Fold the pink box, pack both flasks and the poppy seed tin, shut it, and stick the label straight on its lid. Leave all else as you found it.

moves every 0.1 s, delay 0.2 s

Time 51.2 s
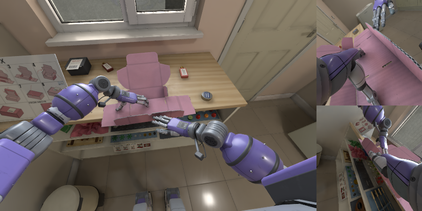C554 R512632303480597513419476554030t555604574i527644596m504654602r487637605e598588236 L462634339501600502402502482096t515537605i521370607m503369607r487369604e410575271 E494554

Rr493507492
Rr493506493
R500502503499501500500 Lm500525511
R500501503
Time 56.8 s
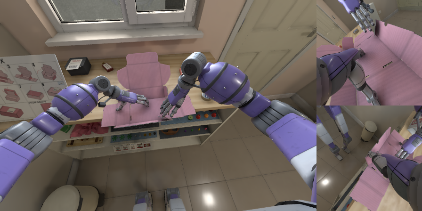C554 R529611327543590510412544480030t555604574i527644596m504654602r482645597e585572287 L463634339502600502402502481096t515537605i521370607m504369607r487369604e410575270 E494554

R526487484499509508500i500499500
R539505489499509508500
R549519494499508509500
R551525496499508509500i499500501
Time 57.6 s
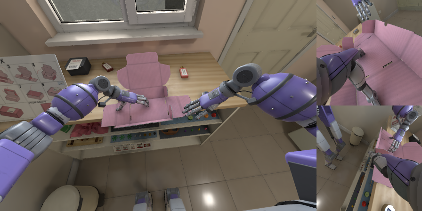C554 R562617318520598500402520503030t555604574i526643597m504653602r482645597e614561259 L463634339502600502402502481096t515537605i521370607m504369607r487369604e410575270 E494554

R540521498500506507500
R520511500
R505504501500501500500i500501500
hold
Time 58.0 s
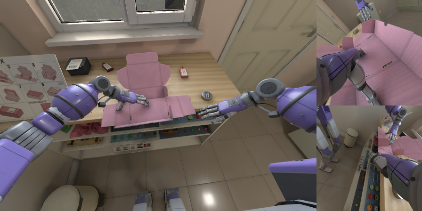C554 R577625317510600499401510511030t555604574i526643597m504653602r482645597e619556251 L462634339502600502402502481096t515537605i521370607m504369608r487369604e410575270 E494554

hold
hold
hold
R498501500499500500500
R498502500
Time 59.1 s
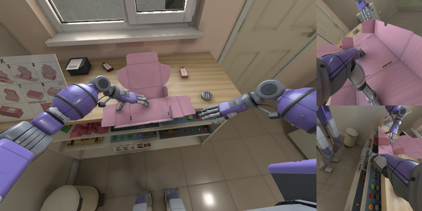C554 R577625316510599499401510511030t555604574i526644597m504653602r482645597e619556251 L463634339502600502402502481096t515537605i521370607m504369607r487369604e410575270 E494554

R500539496501507504500 L495519499497504508500
R500539497501507504500 L495518500497504508500t497493505
R500525499 L495518499497504508500t495493505
R500510501500501501500 Lt493493505
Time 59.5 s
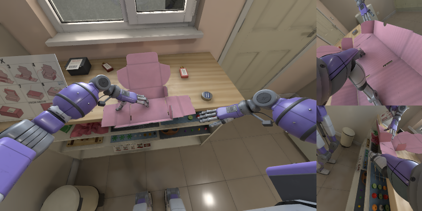C554 R577638315505600499402505520030t555604574i526644597m504653602r482645597e616564248 L462634340501600502401502485096t519537606i521370607m503369608r487369604e411575272 E494554

R500502501 Lt492493505m502525511
Lt491493505
R498500503 Lt490494504
R492501511 Lt490494504
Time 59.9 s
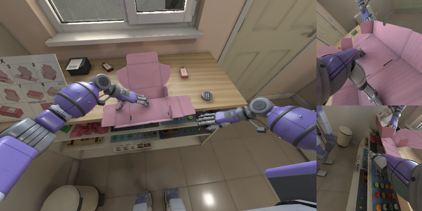C554 R577643314503600499402503522030t555604574i526644597m504653602r482645597e615565248 L462634340501600502401501486096t519537606i521370607m503369608r487369604e411575272 E494554

R484501520 Lt490494504
R482493520 Lt490494504
R484485516 Lm502525511
R486475511500500499500 Lt490494504
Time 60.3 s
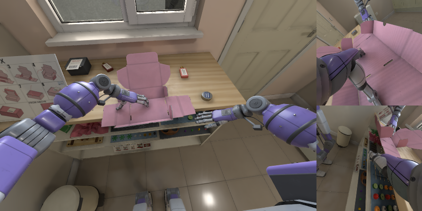C554 R573642319503600499402503522030t555604574i526644597m504653602r482645597e612569252 L462634340501600502401501486096t517536606i521370607m504369608r487369604e411575272 E494554

R486468507
R483464507499500499500m498502498r499504496
R485466507499500497500m497502497r499503497 Lt494495503
R483467506499500496500r500501500 Lm503524510
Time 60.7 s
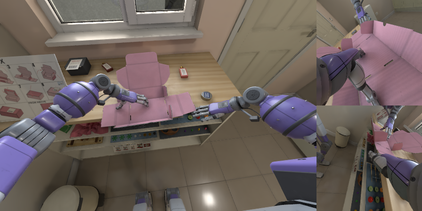C554 R567631322504600499402504521029t555604574i526644597m506652604r482644598e613565255 L462634340501600502401502486096t513536606i521370607m503370608r487369604e411575272 E494554

R478469503499500497500
R473473501499500497500m499502497 Lt495496503
R471477500499500497500
R469481500498500497500m500503497
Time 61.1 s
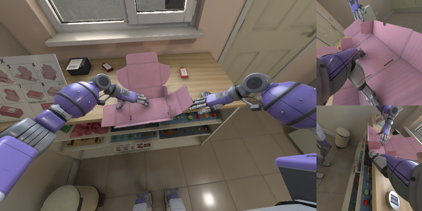C554 R559617324509600499403509521029t555604574i526644597m504652603r482646597e613563259 L462634340501600502401502486096t513536606i521370607m504370608r487369604e411575272 E494554

R467486499498500497500 Lt495496503m502523511
R465494499499500497500 Lt496496503
R465501498499501497500m501502498
R475504499499500498500 L495519496
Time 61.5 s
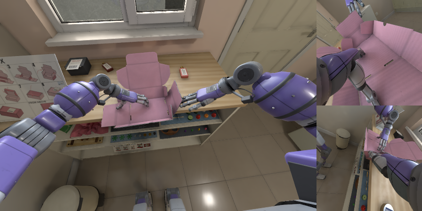C554 R546609322514599497403514521030t555604574i527644597m503654602r482645597e608567266 L462634340501600502401502486096t514536606i521370607m504370608r487369604e411575272 E494554

R487503500
R495503501
R497502501m501500499 Lt496497502
Lt497497502m503522510
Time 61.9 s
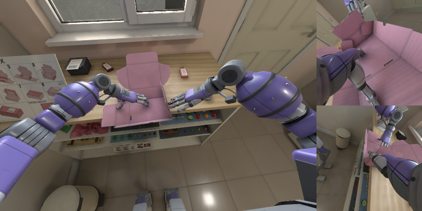C554 R538610321516599496404517521031t555604574i527644597m503655600r482645597e604570269 L462634340501600502401502487096t514536606i521370607m504370608r487369604e411575272 E494554

R498501501500500499500m502499501
hold
hold
R510502500m502499501 Lm502522510
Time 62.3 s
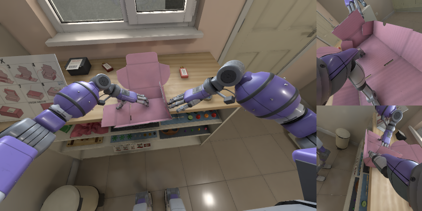C554 R537610321517599497404517522031t555604574i527644597m504654600r482645597e604570269 L462634340501600502401502486096t514536606i521370607m504370608r487369604e411575272 E494554

R524503497 Lt497497502
R530504487m501500501
R528503478m501500501 Lt498498502
R513500474500503501500
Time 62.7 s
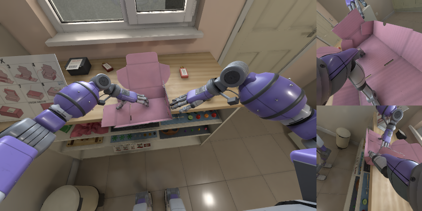C554 R544611320517599497404517522030t555604574i526644597m505653602r482645597e610566264 L462634340501600502401502486096t514536606i521370607m504370608r487369604e412575272 E494554

R496496474500507502500m500500499 Lm502521510
R474491481500511503500m499501498
R459487490501515504500m499500499
R451488498503517505500m499500500
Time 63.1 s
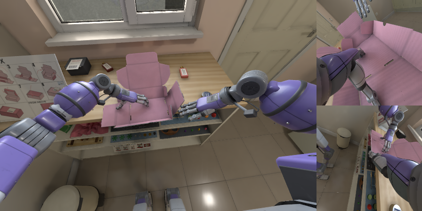C554 R546610308515599496405515528030t555604574i526644597m506653603r482645598e616559256 L462634341501600502401502487096t515536606i521370607m504370608r487369604e412575273 E494554

R450490504504518506500
R452493510505518508500
R453496515507519509500 Lm502520510
R455498517508520509500
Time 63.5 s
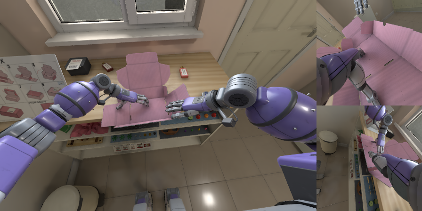C554 R526605307506600498415506552030t555604574i526644597m504653602r482645598e605574262 L462634341501600502401502487096t515536606i521370607m504370608r487369604e412575273 E494554

R455498517508520509500
R457499515508519509500
R460499514508518509500
R474500509506512505500
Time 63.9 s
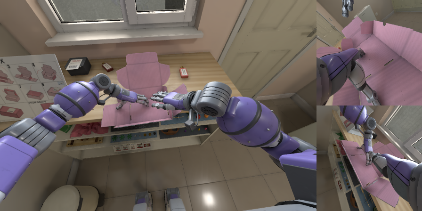C554 R506603314493599510434488574030t555604574i526644597m504653602r482645598e586590265 L462634341501600502401502487096t515536606i521370607m504370608r487369604e412575273 E494554

hold
R499502502500500500500 Lm502520510
hold
hold
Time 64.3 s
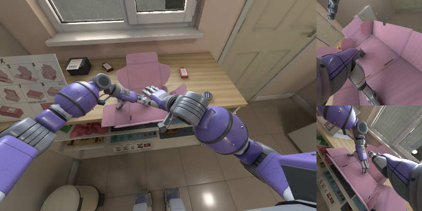C554 R497603317489598518446479582030t555604574i526644597m504653602r482645598e578594264 L462634341501600502401502487096t515536606i521370607m504370608r487369604e412575273 E494554

R500501501500500500500
Lm502519509
Rt502499501i500498502r500502497 Lt497498501
Rt518484510i499491509m500495505r500500499
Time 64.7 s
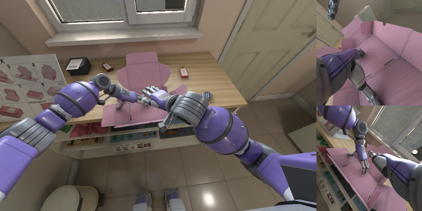C554 R497603317488598517446479582030t555604574i526644597m504653602r482645598e578594264 L462634341501600502401502487096t515536606i521370607m504370608r487369604e412575273 E494554

Rt522456528i497482517m500481515r501494506
Rt503427543i496474520m500471519r503480516
Rt461411541i496475516m500462516r504474517
Rt441425522i497482510m500472509r504471514
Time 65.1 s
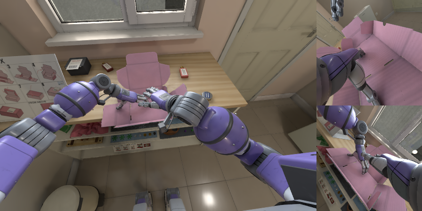C554 R497603317488598517446479582052t576564601i524626613m504635616r484636607e578594264 L462634341501600502401502487096t515536606i521370607m504370608r487369604e412575273 E494554

Rt453456505i499489505m500484503r502482507
Rt476480497r501491503 Lm502518509
Rt491493498r500497501
Lt498499501
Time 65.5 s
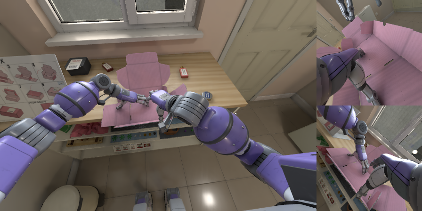C554 R497603317488598517446479582096t519491624i521607624m504607625r487608621e578594264 L462634340501600502401502487096t515536606i521370607m504370608r487369604e412575273 E494554

hold
hold
hold
hold
hold
Lm501517509
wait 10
Lm502516509
hold
hold
R493519504500503500500
R487536507500507500500
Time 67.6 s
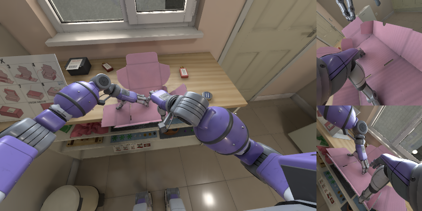C554 R497603317488598517446479582096t515488623i521606624m504607625r487607621e578594264 L462634340501600502401502487096t515536606i521370607m504370608r487369604e412575273 E494554

R490540509500510500500
R497534512500512500500
R501525515499511500500
R501513517499509500500
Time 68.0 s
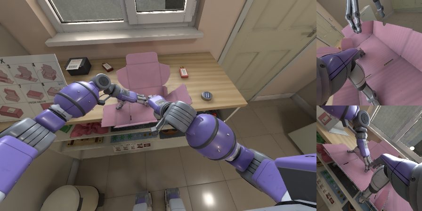C554 R493616319491598519456479587096t515488623i521606624m504607625r487607621e572600257 L462634340501600502401502487096t515536606i521370607m504370608r487369604e412575273 E494554

R500501519498508499500
R500495519496507498500
R500498518494506498500 Lm502516509
R500505515492505498500
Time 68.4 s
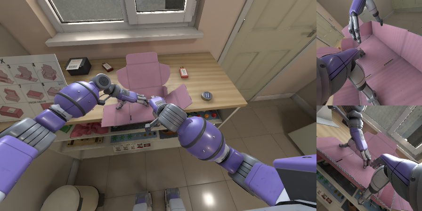C554 R494620326494598517468482593096t515487623i521606624m504607625r487607621e566601260 L462634341501600502401502487096t515536606i521370607m504370608r487369604e412575273 E494554

R500517509491504497500
R500526504490502497500
R500526500493501498500t500502500 Lt498500501
R501520498497500499500
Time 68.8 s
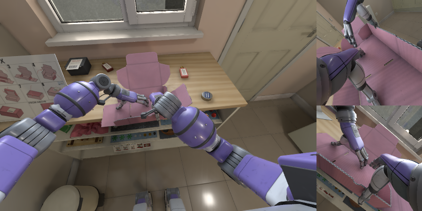C554 R494622330498600507474493596096t515487623i521606624m504607625r487607621e561600264 L462634341501600502401502487096t515536606i521370607m504370608r487369604e412575273 E494554

R501521496t501503501
R501519497 L495517496t497499500
R501516498 L495509496t496499500m503515509
R501514499497500499500m500498502 L495497497t497499500
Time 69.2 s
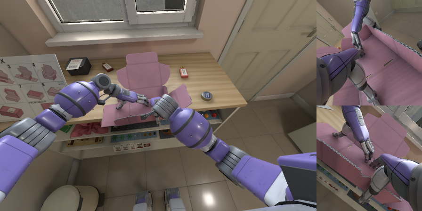C554 R494630329499600502474498597096t515487623i521606624m504607624r487607621e561601262 L462634341501600502401501487096t515537607i521370607m503370608r487369604e412575273 E494554

Rt500502500 L495481498t500500499
Rm500498503 L494466498t503501499
Rt500503500m500498503 L492457496499499503500m499495497
Rm500498503 L488459489499496501500m498487492e476482491
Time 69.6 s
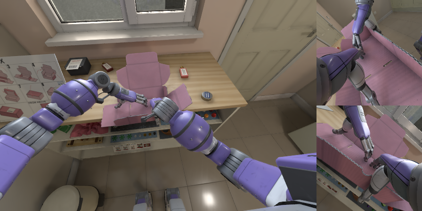C554 R494630328499600503474496597096t515489623i521606624m504607624r487607621e561601261 L461628339497600500401497488096t512536606i521370607m506383616r487369604e408571273 E494554

Rt500502501 L483474475499490500500t501500500m498487492e466487474
Rt500502501 L479490462499485499500
L477498454500483499500
Rt500502500 L477499452500482499500
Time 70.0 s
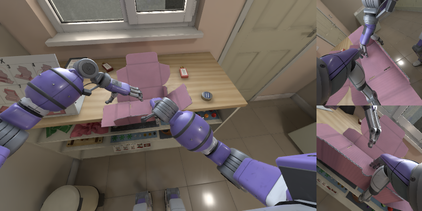C554 R494630329499600504474495596096t515490623i521606624m504606625r487607621e561601261 L455613331495600499403495477096t515536606i521370607m504371609r487369604e395566262 E494554

L479499453500481498500
L480499453500481498500
Rm501498503 L480499452500481498500
L480499451500480499500
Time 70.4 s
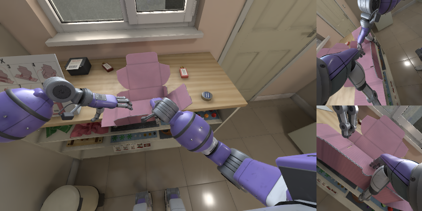C554 R494630329498600504474495596096t515492623i521606624m504606625r487607621e561601261 L446612312497600500411497455096t515536606i521370607m504370608r487369604e383560244 E494554

L481499452500480499500
L484499456499481498500
Rt501500500 L491499473499488498500
Rm501499501 L497500492
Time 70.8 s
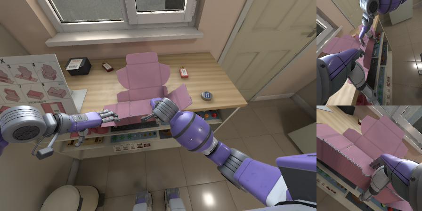C554 R494630329499600505474495596096t515492623i521606624m504606626r487607621e561601261 L437611288499600501431500428096t515536606i521370607m504370608r487369604e373532220 E494554

hold
hold
hold
hold
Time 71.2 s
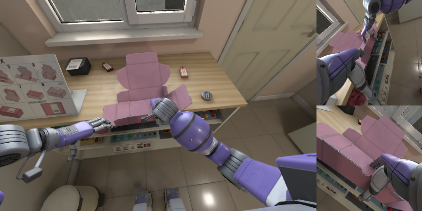C554 R494630329499600505474495596096t516492623i521606624m504606625r487607621e561601261 L436611283500600500436500423096t515536606i521370607m504370608r487369604e373529219 E494554

L499501503
Rt499500500 L499501504
hold
Rm500499501
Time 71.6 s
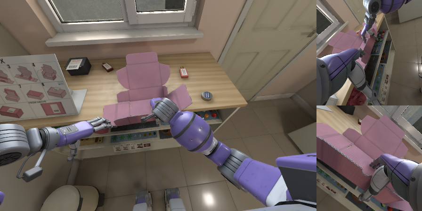C554 R494630329499600505474495597096t516491623i521606624m504606625r487607621e561601261 L436611284500600500436500423096t515536606i521370607m504370608r487369604e373529219 E494554

Rt500501500
Rm500499502
Lt501499501
Rm500498502 Lt523485509i501497499m500497500
Lt553454509i503493496m500490500r499497499
Lt564421493i505490493m500485498r498494499
Lt541400470i505490492m500482494r496489495
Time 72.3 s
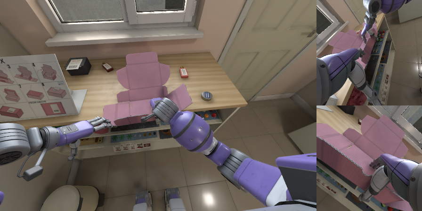C554 R494630329499600505474495596096t515492623i521606624m504607625r487607621e561601261 L436611284500600500436500423096t528529612i522368606m504368608r487369604e373529219 E494554

Lt495404459i503494494m500490497r496490494
Lt475437470m500497499
Lt474472489m500498499
Lt487493500
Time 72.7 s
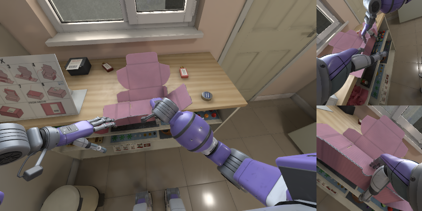C554 R494630329499600505474495596096t515492623i521606624m504606625r487607621e561601261 L436611284500600500436500423046t579413579i527357597m504348604r483357598e373529219 E494554

Lt492497500
Lt495497499
Lt497498499
Rm501498502 L500511503
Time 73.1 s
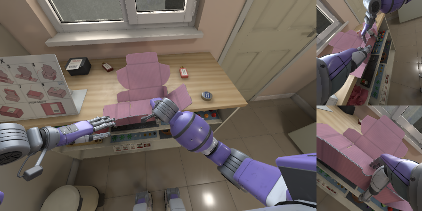C554 R494630329499600505474495596096t515492623i521606624m504606625r487607621e561601261 L436611284500600500436500423031t557397575i527357597m504346602r482356598e373529219 E494554

L500531504
L500543507499501501500
L499543511499502501500
L497531518499503502500
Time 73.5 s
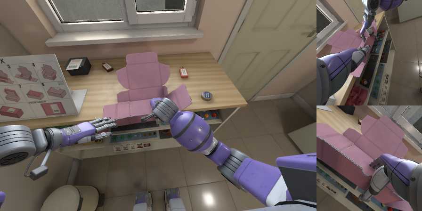C554 R494630329499600505474495596096t515492623i521606624m504607625r487607621e561601261 L436619285500600500436500424030t556396574i527357597m504346602r482356597e374539221 E494554

L496514526497506503500
L496502534496509504500r500501501
R501514499 L496497536496510504500e508518527
L498496534496512505500
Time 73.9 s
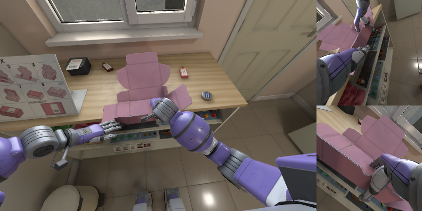C554 R494630329499600505474495597096t516492623i521606624m504607625r487607621e561601261 L435630291497600497432496427030t556396574i527357597m504346602r483356598e376549225 E494554

L501495531497515505500m499501500r500499499
L503495529496518505500m499501500
Rm500499502 L504495529496518506500m499499498
L508494528497518507500
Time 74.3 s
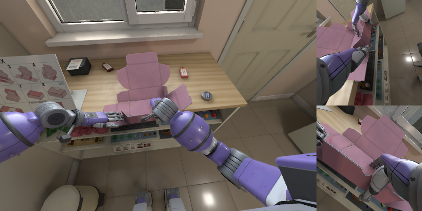C554 R494631329499600505474495597096t516492623i521606624m504606625r487607621e561601261 L434628307489599493418487445028t556396574i527357597m505349604r483356598e381559241 E494554

L512492524497516509500m499498498
L516491519496515511500m499498498
Rt501500500 L520490516496514512500i499500500m500498498
L523490513496514512500i500499500m500499499
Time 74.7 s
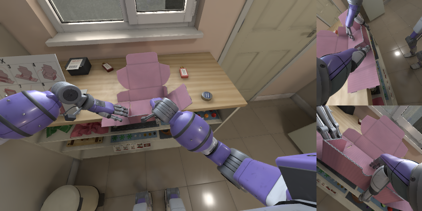C554 R494631329499600505474495596096t515492623i521606624m504606625r487607621e561601261 L437624317475597492409474468028t556396574i527358598m504347602r483355597e389563256 E494554

L525492509497513512500m501500500
L522494505499511510500i501498497
L516496503500508506500i501501501
L507499502500504503500i501500499
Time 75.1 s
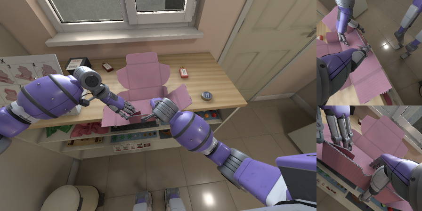C554 R494631329499600505474495596096t516492623i521606624m504606625r487607621e561601261 L445620321459591493410459487030t557397575i526358599m504346601r483355597e397563267 E494554

L501499501i502497497
Rt499500500 L496494501500498498500i502497496
L492486503500494496500i502497496
L489478503500492494500i501498497
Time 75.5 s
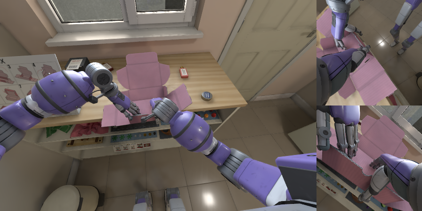C554 R494631329499600505474495596096t516492623i521606624m504606625r487607621e561601261 L449619322453588497412453493029t556396574i526358598m505347602r483355597e400563271 E494554

L486472500500490494500i501497496
L479473499500487496500i501497496
L468479501500484500500i500498497
L461490506499483502500
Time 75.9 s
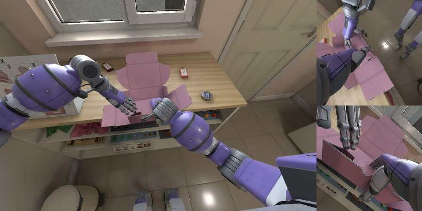C554 R494631329499600505474495596096t515491623i521606624m504606625r487607621e561601261 L443608321461592492410460481030t556396574i527356596m505347602r483355597e393558266 E494554

L460502513498485503500i500499498
Rm500500502 L462512519498487503500
L462517523498488504500i500499498
L467518526498488504500
